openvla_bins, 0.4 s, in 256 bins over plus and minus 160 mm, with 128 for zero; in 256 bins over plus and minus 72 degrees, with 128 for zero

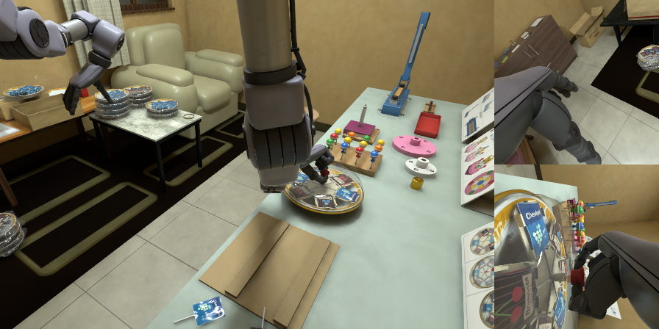R 240 35 874, 74 63 22, 38 -67 64, 6, tips 13 32 108, 22 60 109, 5 45 62, -12 43 56, -28 40 51. L -504 -195 958, -1 80 60, 85 -31 43, 96, tips 15 12 123, 26 -105 124, 5 -106 125, -16 -106 122, -40 -102 103. Base. Camera 572, 3 -84 -54

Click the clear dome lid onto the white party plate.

128 131 130 128 128 128 0 128 128 128 128 128 128 128 128 128 128 128 128 128 128 128 128 128 128 128 128 128 255 128 128 128 128 128 128 128 128 128 128 128 128 128 128 128 128 128 128
